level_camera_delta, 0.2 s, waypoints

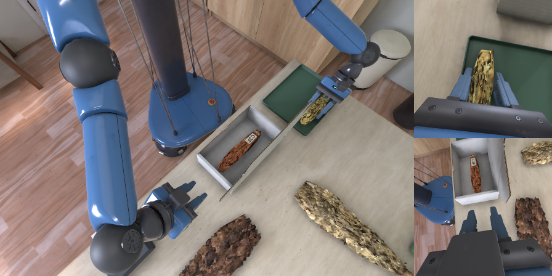R -38 528 76, 47 75 46, 70 0 -71, 30. L 382 691 394, -42 81 -41, -70 0 72, 43. Base. Camera 1440, -2 92 39, 100 2 0

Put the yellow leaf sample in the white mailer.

R500500500 L482474505500500500497 B500500500
